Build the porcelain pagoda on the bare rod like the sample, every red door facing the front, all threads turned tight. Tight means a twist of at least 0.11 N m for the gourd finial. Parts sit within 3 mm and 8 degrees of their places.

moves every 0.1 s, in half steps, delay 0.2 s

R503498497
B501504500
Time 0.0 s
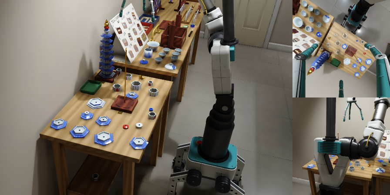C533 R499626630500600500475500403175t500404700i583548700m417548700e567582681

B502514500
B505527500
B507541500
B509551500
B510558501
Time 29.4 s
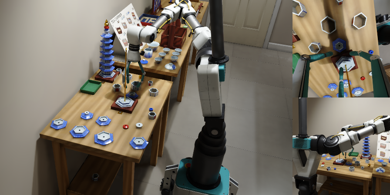C533 R493719615497599486548489413064t500461699i533519700m468519700e562632685

R510474545506412494500t500500501i502501500m497502500
R512486544503412494500t500498501
R509494547500412492500e499508501
R509500547499412490500
R509504547497412491500
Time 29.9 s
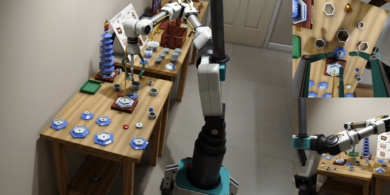C533 R496715626509599491592488462062t500463700i533519699m468519699e564632685

R509510547495412491500
R509516550493412490500e496522507
R509528550492414489500e493520504
R508538545492422489500
R508548534492440491500
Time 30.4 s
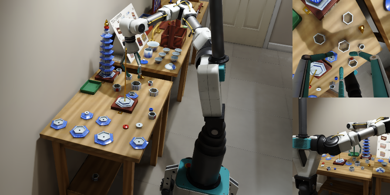C533 R498719637521598495596481522062t500463700i533519699m468519699e562635686

R505552520494462494500
R504540507
hold
R501506499
hold
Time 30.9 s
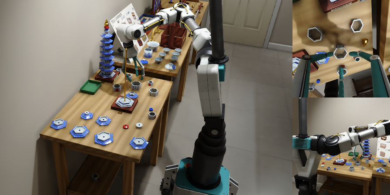C533 R499727641525597497588479543062t500463700i533519699m468519699e560639686

R501498499
hold
R501510499501500501500
R501536499
R501554499e493520501
R501556499e493518501
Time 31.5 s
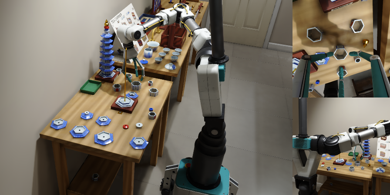C533 R499729641524597498588479543062t500463700i533519699m468519699e560640687

R501542499
hold
R501508499501498501500
hold
Rt500505500i496498501m504498501
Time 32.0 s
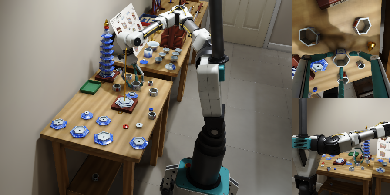C533 R499737641524597498588479543062t500463700i533519699m468519699e559642686

hold
Rt500506500i496498500m504497500
Rt500506500i495497500m505497500
Rt500500499i495497500m501499500
Rt500503499i497498499m504497499
Rt500508498i492495497m510494497
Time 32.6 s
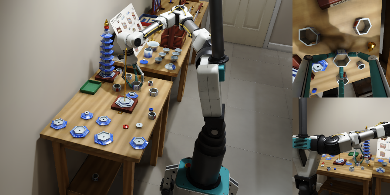C533 R499737641524597498588479544052t500468700i528517700m471517700e559643686

Rt500513497i488493496m515491495
Rt500513497i486492496m515491495
Rm514491496
hold
hold
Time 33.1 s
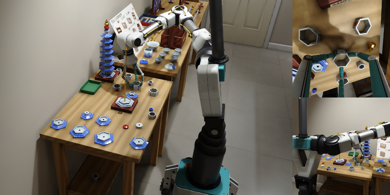C533 R499737641524597498588479544050t500470699i527516699m473516699e559643687

R502480496
R502460496500502500500
R500432494501506501500
R500408492501512501500
R499390482503526503500e517458498
R495378472503542506500e516452496
R492374460504560507500e517448492
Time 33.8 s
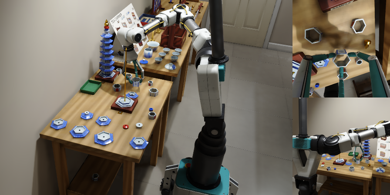C533 R499724640523597497590480538050t500470699i527516699m473516699e561638686

R491372453505570509500e516448490
R491370450504576507500e513448488
R491368447504578507500e513444485
R491368447501580504500e515442483
R491368450498582504500e515442481
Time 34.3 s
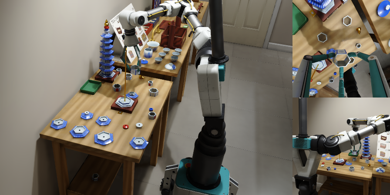C533 R496699631514599492599485492050t500470699i527516699m473516699e565627684

R491368453497582503500e516442479
R492368455497582503500e517442478
R491366456496580501500e515442475
R494366456493580501500e512452478
R495366457492580500500e503464480
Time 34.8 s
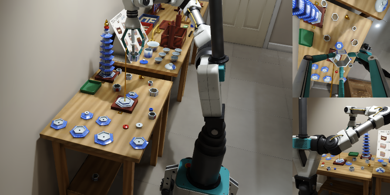C533 R494675622506599485582487444050t500470699i527516699m473516699e567614679

R494370456490578498500e495476483
R488384445489574497500e484474477
R483406428489564497500e468476472
R478442408492546497500e457476467
R475474396494530497500e450476462
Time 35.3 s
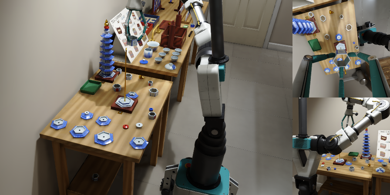C533 R491649613496598479541482410050t500470699i527516699m473516699e566606674

R477500406e455480465
R482508423
R490508452
hold
R499500490499500501500
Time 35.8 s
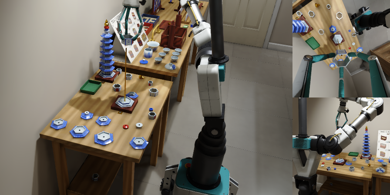C533 R486646594494597477524479405050t500470699i527516699m473516699e557601667

hold
hold
hold
R501518499503500500500
R503544500504500499500
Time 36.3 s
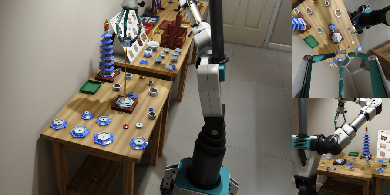C533 R485646593493597476524479405050t500470699i527516699m473516699e557601667

R503580500e494526517
R501608499e497540528
R501628499e494548531
R503638497e492552532
R503640497e489554529
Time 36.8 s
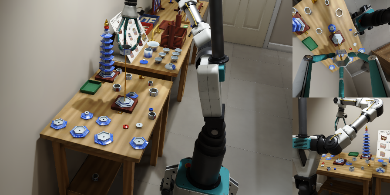C533 R485662594494597478524480405050t500470699i527516699m473516699e556607670

R503640497e488556528
R503642497e484556524
R503642497e483558522
R503640497e477558516
R503640497e476560515
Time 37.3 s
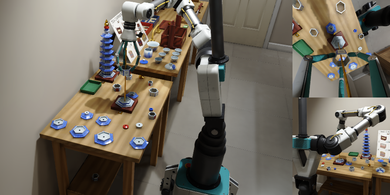C533 R485694594494597478524480405050t500470699i527516699m473516699e553617675

R503640497e474562514
R503636497e473558512
R503618497
R503594497
R503566497
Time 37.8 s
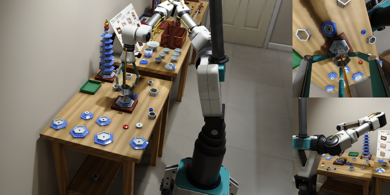C533 R485720594494597478524480405050t500470699i527516699m473516699e548628677

R503542497
R503522497
Rt500508498i489494497m510492497
Rt500503499i496498499m503497499
Rt500499500i501500500m500501500
